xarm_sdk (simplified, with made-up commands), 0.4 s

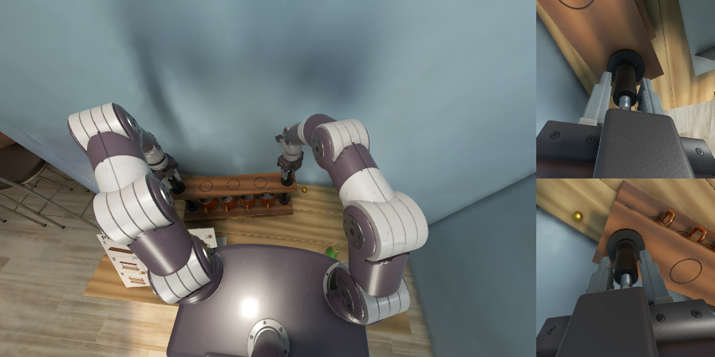R 487 -33 286, 0 0 -100, -72 70 0, 36. L 403 440 286, 0 0 -100, -87 49 0, 36. Base. Camera 13 9 971, 54 5 -84, 9 -100 0
right.set_servo_cartesian([487.0, -32.9, 286.3, -180.0, 0.0, -134.3])
right.set_gripper_position(324)
left.set_servo_cartesian([403.1, 439.9, 285.7, 179.9, 0.1, -119.0])
left.set_gripper_position(324)
base.move(0.0, 0.0, 0.0)

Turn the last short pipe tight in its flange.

right.set_servo_cartesian([487.6, -33.0, 285.7, -180.2, 0.3, -82.9])
left.set_servo_cartesian([404.1, 439.2, 285.1, 179.8, 0.0, -67.7])
